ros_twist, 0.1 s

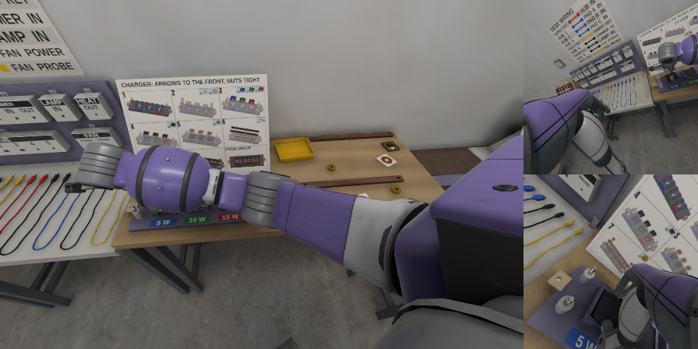R 552 27 47, -18 -2 -98, 89 -44 -15, 28, tips 16 18 108, 16 77 108, 7 45 63, -10 43 56. L 240 360 377, 0 0 -100, -100 0 0, 96, tips 15 12 123, 21 -106 124, 4 -106 125, -13 -107 122. Base. Head -32 49. Camera 149 -41 502, 56 -35 -75, -53 -85 0

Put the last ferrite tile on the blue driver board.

right_twist: {linear: {x: 0.014, y: 0.005, z: -0.005}, angular: {x: 0.00, y: 0.00, z: 0.00}}
right_gripper: {position: 0.013}
right_thumb: {thumb_x: 0.000, thumb_y: 0.000, thumb_z: 0.000}
right_index: {index_x: 0.000, index_y: 0.000, index_z: 0.000}
right_middle: {middle_x: 0.000, middle_y: 0.000, middle_z: 0.000}
right_ring: {ring_x: 0.000, ring_y: 0.000, ring_z: 0.000}
left_twist: {linear: {x: 0.000, y: 0.000, z: 0.000}, angular: {x: 0.00, y: 0.00, z: 0.00}}
left_gripper: {position: 0.096}
left_thumb: {thumb_x: 0.000, thumb_y: 0.000, thumb_z: 0.000}
left_index: {index_x: 0.000, index_y: 0.000, index_z: 0.000}
left_middle: {middle_x: 0.000, middle_y: 0.000, middle_z: 0.000}
left_ring: {ring_x: 0.000, ring_y: 0.000, ring_z: 0.000}
cmd_vel: {linear: {x: 0.000, y: 0.000}, angular: {z: 0.00}}
head: {pan: 0.00, tilt: 0.00}
